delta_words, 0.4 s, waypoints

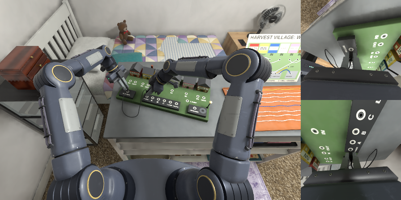R -12 616 495, -52 85 1, -3 -1 -100, 11. L -148 615 538, 44 86 -27, 53 0 85, 11. Base. Head 0 54. Camera 696, 0 81 58, 100 0 0

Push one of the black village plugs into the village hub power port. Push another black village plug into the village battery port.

R down 12 tipaway 0 close 11 L right 1 down 14 close 11 B500500500
